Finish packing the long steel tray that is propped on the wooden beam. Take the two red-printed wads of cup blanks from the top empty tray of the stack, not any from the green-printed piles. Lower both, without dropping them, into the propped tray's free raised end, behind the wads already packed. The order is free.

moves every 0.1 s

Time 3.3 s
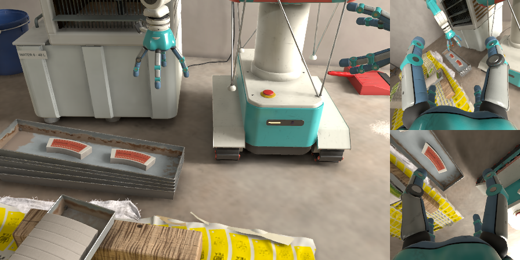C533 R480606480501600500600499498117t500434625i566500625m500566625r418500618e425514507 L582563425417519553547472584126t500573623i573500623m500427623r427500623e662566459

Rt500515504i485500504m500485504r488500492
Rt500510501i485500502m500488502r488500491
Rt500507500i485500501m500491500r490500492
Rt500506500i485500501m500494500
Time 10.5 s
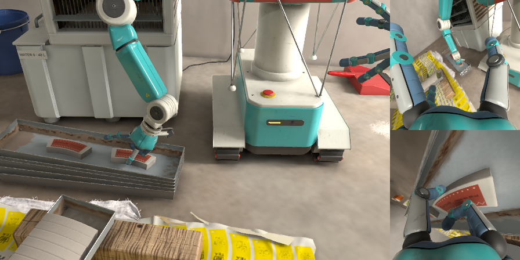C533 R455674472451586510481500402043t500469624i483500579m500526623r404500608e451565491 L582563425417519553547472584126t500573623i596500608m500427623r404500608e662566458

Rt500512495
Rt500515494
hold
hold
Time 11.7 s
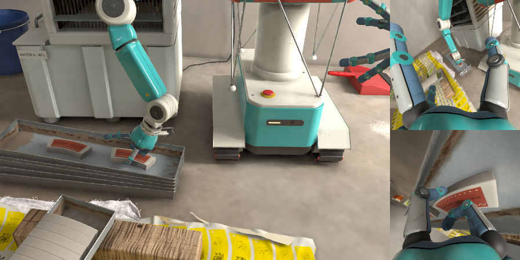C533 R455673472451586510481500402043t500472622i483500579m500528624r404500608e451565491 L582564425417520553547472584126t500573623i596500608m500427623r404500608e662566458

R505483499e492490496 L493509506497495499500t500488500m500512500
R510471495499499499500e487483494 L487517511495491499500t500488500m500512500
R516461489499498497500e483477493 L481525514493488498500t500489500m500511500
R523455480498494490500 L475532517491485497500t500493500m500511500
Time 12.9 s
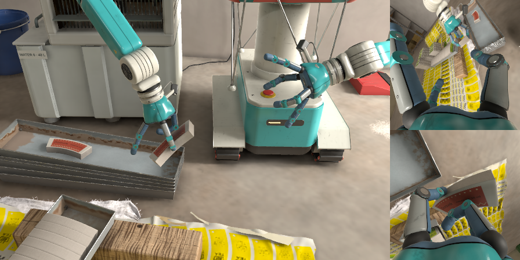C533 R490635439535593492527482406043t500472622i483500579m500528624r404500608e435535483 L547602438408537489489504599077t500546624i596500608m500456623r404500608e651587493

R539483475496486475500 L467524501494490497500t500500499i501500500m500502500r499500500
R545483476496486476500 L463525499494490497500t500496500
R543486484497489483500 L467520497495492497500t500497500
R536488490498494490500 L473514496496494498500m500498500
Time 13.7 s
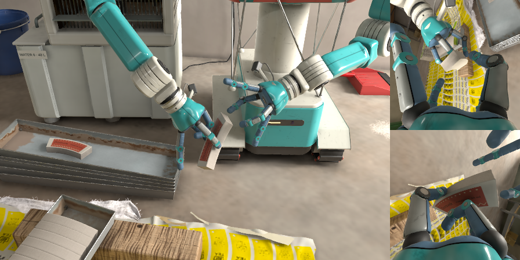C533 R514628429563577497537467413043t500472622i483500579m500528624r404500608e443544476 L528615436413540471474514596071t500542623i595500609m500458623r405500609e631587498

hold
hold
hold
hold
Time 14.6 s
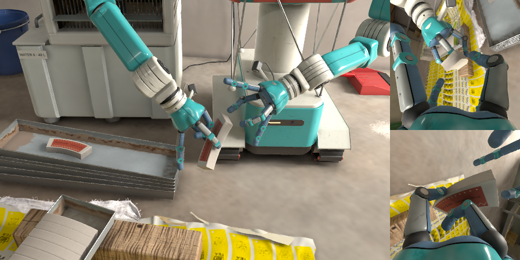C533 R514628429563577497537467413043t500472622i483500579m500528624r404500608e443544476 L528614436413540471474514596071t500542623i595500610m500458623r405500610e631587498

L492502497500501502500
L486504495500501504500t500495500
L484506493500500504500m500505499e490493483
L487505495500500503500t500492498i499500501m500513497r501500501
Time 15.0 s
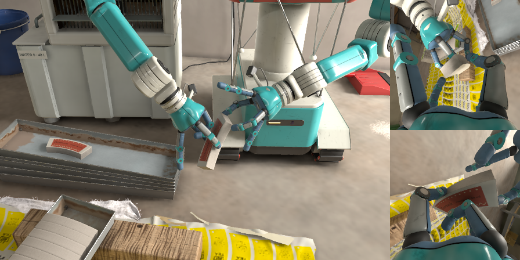C533 R514628429563577497537467413043t500472622i483500579m500528624r404500608e443544476 L523617433411535472474512596061t500537623i595500610m500463623r405500610e628585492

L492503497500500502500t500499500i502500498m500501500r498500498
L497501498m500498501
Li502500498m500494501r498500498
R500497500 Li502500498r498500498
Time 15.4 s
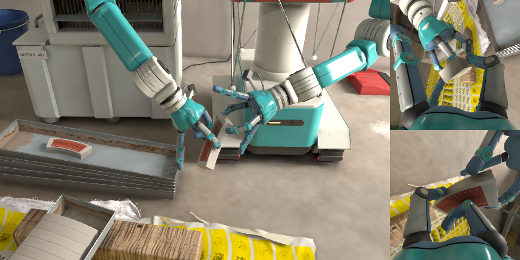C533 R514628429563577497537467413043t500472622i483500579m500528624r404500608e443544477 L520618433410534472474512596057t500536623i595500610m500465623r405500610e627584489

hold
Lt500496500i502500498m500504500r498500498
Lt500488500m500512500
hold
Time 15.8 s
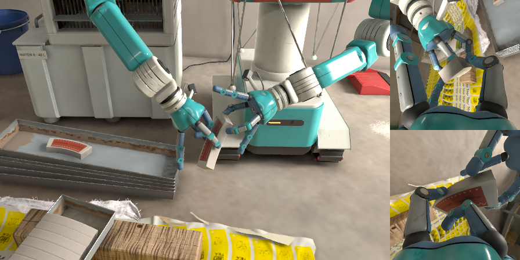C533 R514628429563577497537467413043t500472622i483500579m500528624r404500608e443544476 L520618433410534472474512596052t500532623i594500611m500467623r406500611e627584489

Lt500498499m500504499
Lt500492496i501500499m500515494r499500499
Lt500482491i498500501m500528486r502500501
Lt500476488i496500504m500534482r504500504
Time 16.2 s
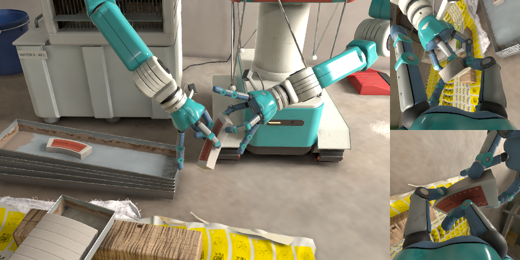C533 R514627429563577497537467413043t500472622i483500579m500528624r404500608e443544476 L521618433410534472474512596044t500528622i593500612m500471622r407500612e627584489

Lt500477489i495500504m500532483r505500504
Lt500477489i496500503m500533483r504500503
Li496500503r504500503
hold
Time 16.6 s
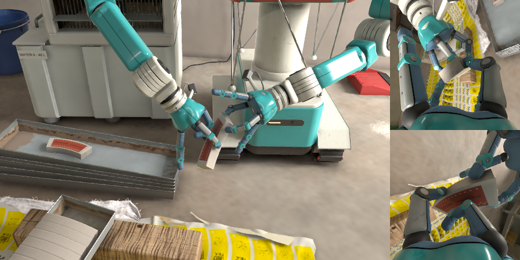C533 R514627429563577497537467413043t500472622i483500579m500528624r404500608e443544476 L520618433410534472474512596043t500527622i588500616m500471622r412500616e627584489

hold
Rt500492500m500509500
Rt500487500
Rt500485499
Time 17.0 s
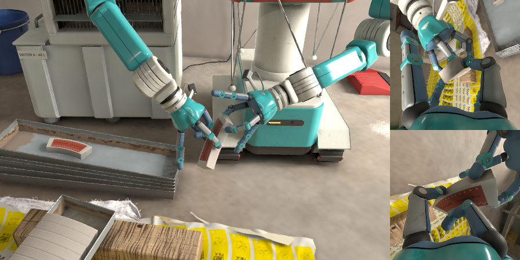C533 R514627429563577497537467413052t500467622i483500579m500532624r404500608e443544476 L520618433410534472474512596043t500528622i586500617m500471622r414500617e627584489

Rt500493500m500506500
Rt500502501m500500499
Rt500506501
hold
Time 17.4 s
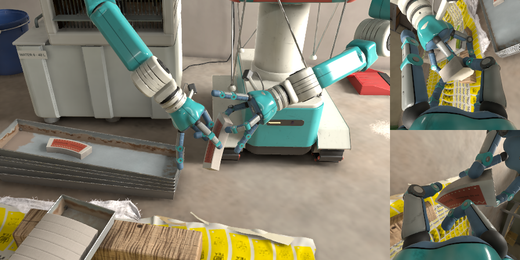C533 R514627429563577497537467413060t500462623i483500579m500536623r404500608e443544477 L521618433410534472474512596043t500528622i586500617m500471622r414500617e627584489

Rt500503500m500499500
hold
hold
R499498502502503500500 L500498501504499502500
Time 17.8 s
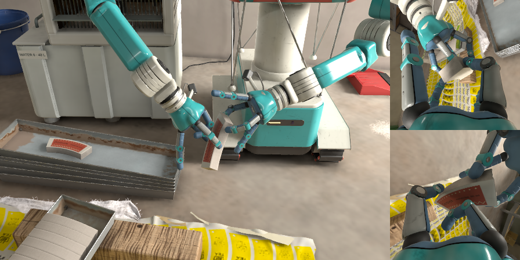C533 R514627429563577497537467413057t500465623i483500579m500535623r404500608e443544477 L521618433410534472474512596043t500528622i586500617m500471622r414500617e627584489

R497498504503507501500 L500498501510497504500
R493496508506512503500 L500498500518493506500
R491494511509517505500 L499498500526490508500
R491492513510521505500 L500498500531488510500e490501512
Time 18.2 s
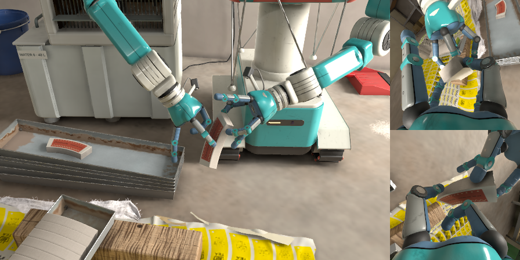C533 R511626432559580494522476405056t500465623i483500579m500535623r404500608e440539477 L520618433410534472465484592043t500527622i586500617m500471622r414500617e624584492

R492491515511523506500 L500498500534487511500e495501507
R494490516512524506500 L500498500535486512500e500500500
R497490516512524506500 L500498501535486512500e502500499
R500490514512524506500 L501498501535487511500e501500500
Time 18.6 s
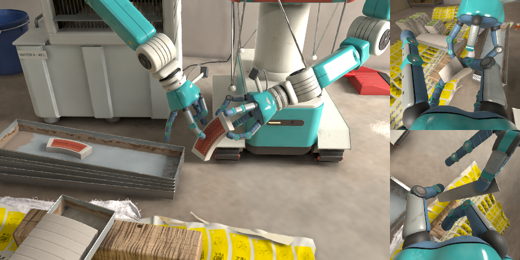C533 R508623438548587489489494401056t500465623i483500579m500535623r404500608e437531478 L520618433410534472456435562043t500527622i586500617m500471622r414500617e623585494

R503490511512525506500 L500498501535487511500e500500500
R505490508511523505500 L500498500533487511500e499500500
R506491506510520504500 L500499500529489510500e499500502
R505493503508515504500 L500498501521492508500e500500500
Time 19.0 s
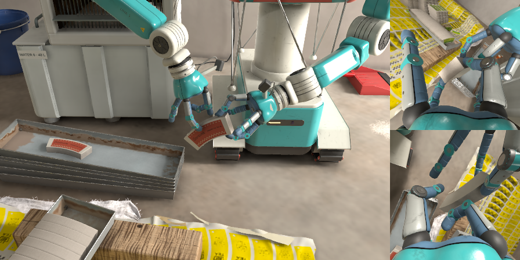C533 R510620442538592489457507410056t500465623i483500579m500535623r404500608e436532479 L520618433410534472461409515043t500527622i586500617m500471622r414500617e623585494

R504495502505510503500 L500498501513495505500e502500498
L500498500506498502500
L500498500
Rm500499500
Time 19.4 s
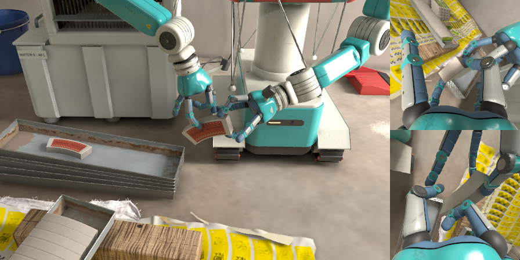C533 R511619442534594490449510415057t500465623i483500579m500535623r404500608e437533478 L520618433410534472464407502043t500527622i586500617m500471622r414500617e623585494

hold
R500499500m500498500
R498500499497494499500
R496502497495489499500m500498499
R496501498496492500500
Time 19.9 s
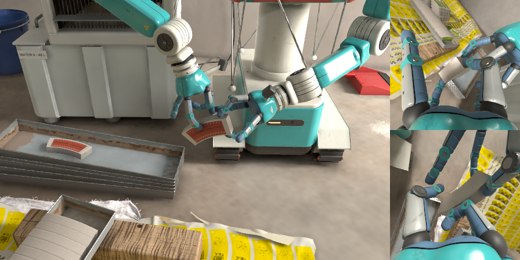C533 R510619442536593490456507410055t500465623i483500579m500534623r404500608e437532478 L520618433410534472464407502043t500527622i586500617m500471622r414500617e623585494

Rm500501500
R500498501500499500500
hold
hold
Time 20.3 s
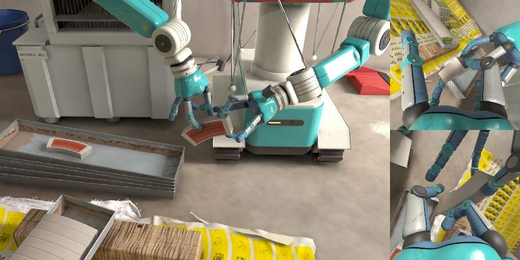C533 R510619442536593490459506409056t500465623i483500579m500535623r404500608e437532478 L520618433410534472464407502043t500527622i586500617m500471622r414500617e623585494

Rt500509500m500492500
Rt500508503m500492501
Rt500508503
Rt500509502m500492500
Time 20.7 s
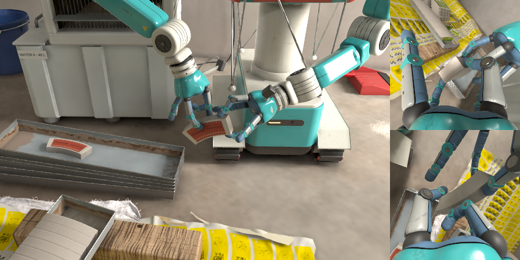C533 R509619442536593490459506409042t500473626i483500579m500528624r404500608e437532478 L520618433410534472464407502043t500527622i586500617m500471622r414500617e623585494

Rt500512500m500491499
Rt500514499m500490499
Rt500515497m500490498
Rt500514496m500489497
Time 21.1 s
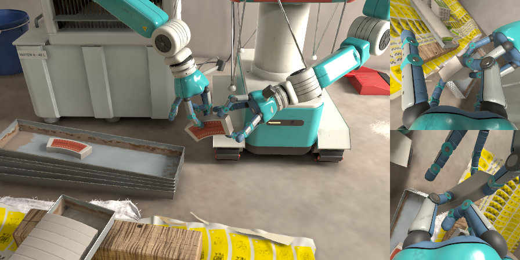C533 R509619442536593490459506409019t500488625i483500579m500521624r404500608e437532478 L520618433410534472464407502043t500527622i586500617m500471622r414500617e623585494

Rt500510496m500490496
Rt500515493m500491496
Rt500519489m500492496
Rt500520489m500493497
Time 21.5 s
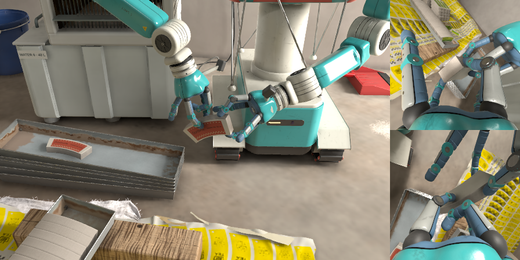C533 R510620442536593490459506409017t500494623i483500579m500525624r404500608e437532478 L520618433410534472464407502043t500527622i586500617m500471622r414500617e623585494

Rm500491496 Lt500483493i499500500m500526488r501500500
Rt500513492m500487496 Lt500494498i499500500m500510497r501500500
Rt500508495 Lt500501500i501500500m500499500r499500500
Lt500502500m500498500
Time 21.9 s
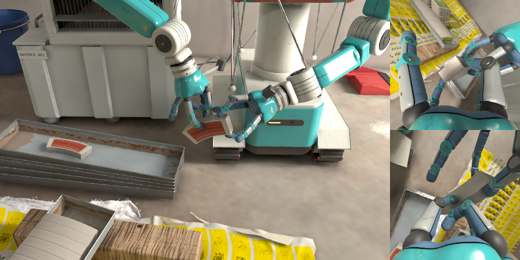C533 R510620442536593490459506409017t500497623i483500579m500528625r404500608e437532478 L520618433410534472464407502046t500529622i585500617m500470622r415500617e623584494

Lt500503500m500497500
Lt500504500m500497500
Lt500510500i505500497m500490500r495500497
Lt500510501i508500494m500488501r492500494
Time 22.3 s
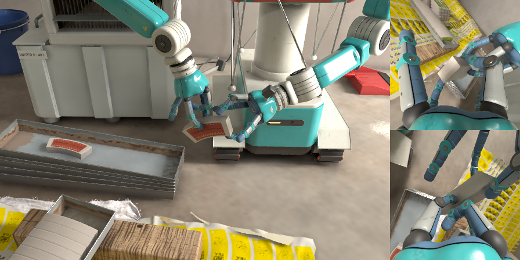C533 R510620442536593490459506409017t500496623i483500579m500528625r404500608e437532478 L520617433410534472465407502059t500536622i588500616m500463623r412500616e623585494

Li508500493m500492501r492500493
Li506500495r494500495
Lt500502500i504500496r496500496
hold
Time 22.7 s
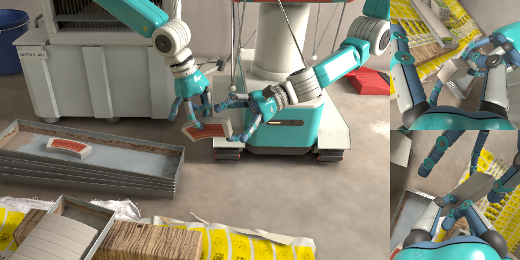C533 R510620442536593490459506409017t500496623i483500579m500528625r404500608e437532478 L520618433410534472464407502071t500542623i595500610m500457623r405500610e623585494

Lr498500498
R496498499 L502497501
R492499498 L505495502i501500499
R484499495 L511493504
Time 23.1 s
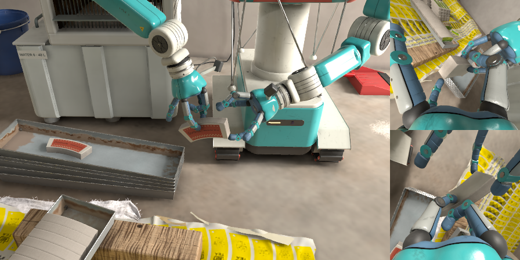C533 R507620441536593490459506409017t500496623i483500579m500528625r404500608e436531479 L522616433410534472464407502071t500542623i596500608m500457623r404500608e624585494

R476500493 L515490506
R468500490499500502500 L518488507
R461502488499500504500 L519487507
R456503486500500508500 L518489506
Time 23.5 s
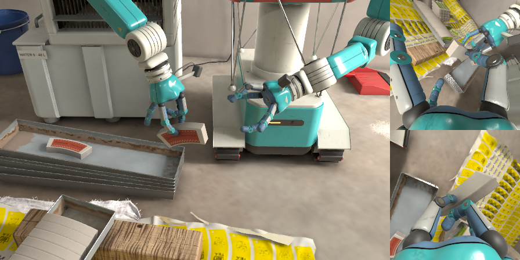C533 R492621436532594490459504409017t500496623i483500579m500528625r403500608e434526481 L530612436410534472464407502071t500542623i596500608m500457623r404500608e630587500

R453505484500500513500 L514490505
R451507483499500516500e501495495 L510493503
R452509482499500517500e503499493 L505495502
R453511481500501518500e506504491 L502497501
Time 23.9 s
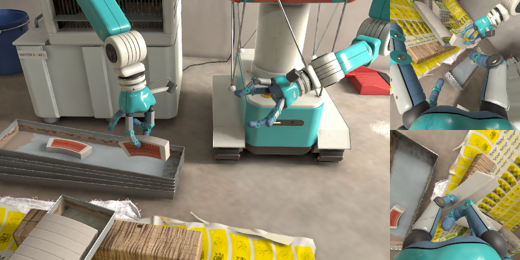C533 R470626428509599489459494409017t500496623i483500579m500528625r403500608e434524480 L534610437410534472464407502071t500542623i596500608m500457623r404500608e633589503

R454513481500501518500
R456516480499500518500
R458519480499500518500
R461521479500500516500
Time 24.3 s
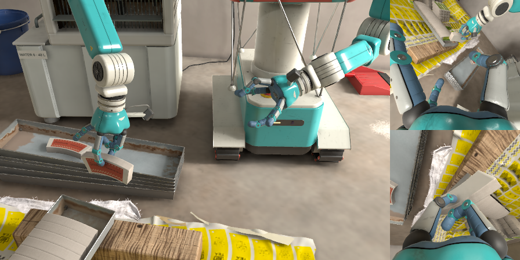C533 R450634419482598489462483409017t500496623i483500579m500528625r403500608e438530475 L534610437410534472464407502071t500542623i596500608m500457623r404500608e634588503

R464522479500500513500
R471521482499500508500
R478518486499500505500
R486512491
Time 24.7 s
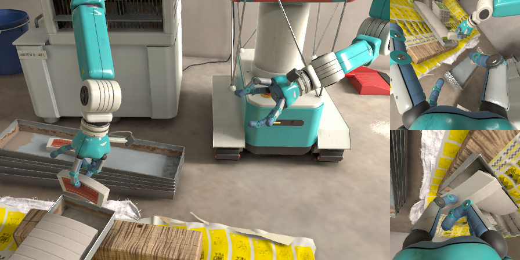C533 R438644412472595489464479409017t500496623i483500579m500528625r403500608e446540469 L534610437410534472464407502071t500542623i596500608m500457623r404500608e634588503

R492506494
R496501497
hold
hold
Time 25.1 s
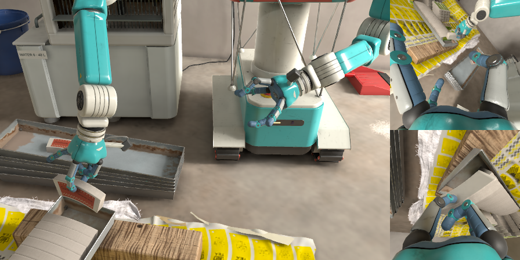C533 R437645411472595489464479409017t500496623i483500579m500528625r403500608e448543468 L534610437410534472464407502071t500542623i596500608m500457623r404500608e633588503

R499499497499499501500
R498501494499498501500
R498507492497493502500
R498513492496489503500
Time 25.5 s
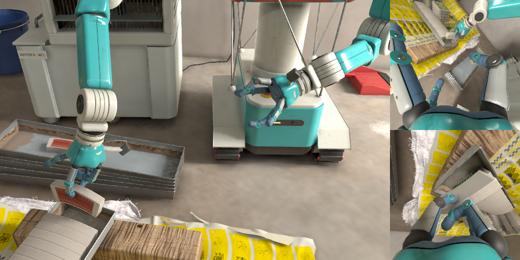C533 R436648408470594484472475407017t500496623i483500579m500528625r403500608e450545468 L534610437410534472464407502071t500542623i596500608m500457623r404500608e633588503

R498519496497491503500
R498521499498496502500
R499520500
R500516500
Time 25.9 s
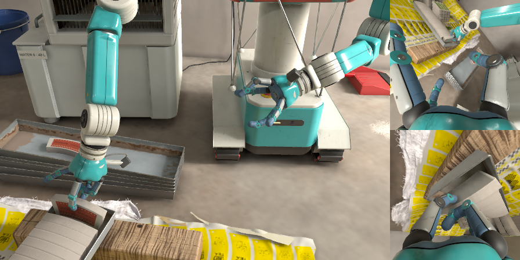C533 R436657407469593480478473406017t500496623i483500579m500528625r403500608e457553467 L534610437410534472464407502071t500542623i596500608m500457623r404500608e633588503

R500511501
R499507501
R499504500
R500502500
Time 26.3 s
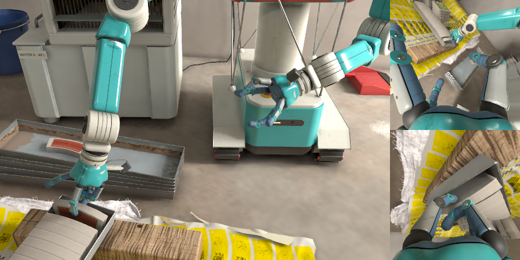C533 R435661407469593480478473406017t500496623i483500579m500528625r403500608e463558466 L534610437410534472464407502071t500542623i596500608m500457623r404500608e633588503

hold
hold
hold
Rt500483507m500506500
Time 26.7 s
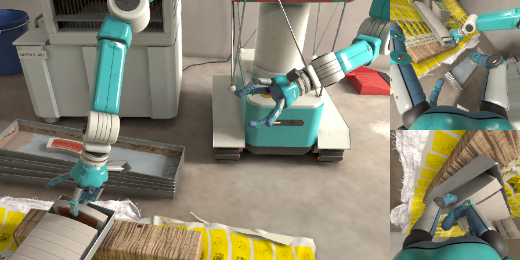C533 R435661407469593480478473406018t500496623i483500579m500528625r403500608e464559466 L534610437410534472464407502071t500542623i596500608m500457623r404500608e633588503

Rt500483506m500507499
Rt500486504m500506499
Rt500489501m500505499
Rt500489501m500501500
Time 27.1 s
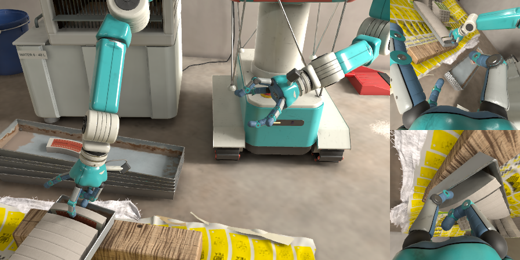C533 R435661406469593480478472407034t500486626i483500579m500534624r403500608e464558466 L534610437410534472464407502071t500542623i596500608m500457623r404500608e634588503

Rt500489501m500499500
Rt500493501
Rt500493503m500498500
Rt500496504m500496500
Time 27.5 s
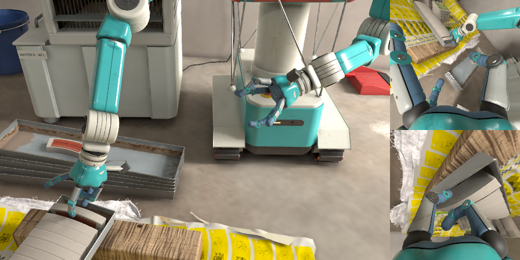C533 R435661406469593480478472407036t500484626i483500579m500534624r403500608e464558466 L534610437410534472464407502071t500542623i596500608m500457623r404500608e634588503

Rt500507501m500494501
Rt500511498m500493501
Rt500511498m500496501
Rt500500501m500501500
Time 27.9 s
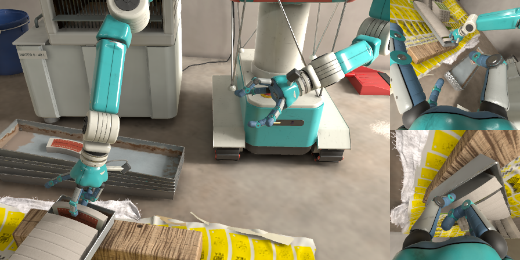C533 R435661407469593480478473406021t500494625i483500579m500528625r403500608e464559466 L534610437410534472464407502071t500542623i596500608m500457623r404500608e634588503

Rt500493502m500503499
Rt500486504m500505499
Rt500495500m500503499
Rt500494500
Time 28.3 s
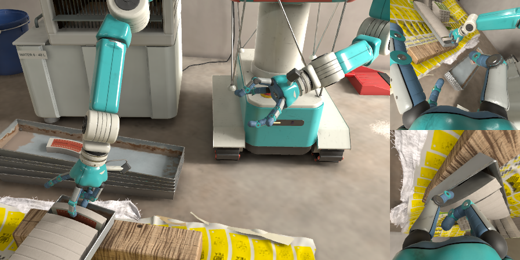C533 R435661407469593480478472407031t500488627i483500579m500532624r403500608e464558466 L534610437410534472464407502071t500542623i596500608m500457623r404500608e634588503

R501499502t500490501
R501494501t500489501
R500488502t500490501e482485500
R498480504t500496499
